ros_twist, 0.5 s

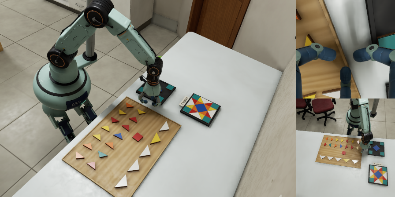R 392 241 48, 0 0 -100, 57 82 0, 29, tips 0 -24 132, 19 11 131, -18 10 131. Base. Camera 987 -475 1036, -45 53 -72, 70 71 8

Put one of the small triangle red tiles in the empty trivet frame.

twist: {linear: {x: 0.032, y: -0.270, z: -0.014}, angular: {x: 0.01, y: 0.02, z: 0.89}}
gripper: {position: 0.032}
thumb: {thumb_x: 0.000, thumb_y: 0.000, thumb_z: 0.000}
index: {index_x: 0.010, index_y: 0.004, index_z: 0.004}
middle: {middle_x: -0.012, middle_y: 0.004, middle_z: 0.004}
cmd_vel: {linear: {x: 0.000, y: 0.000}, angular: {z: 0.000}}
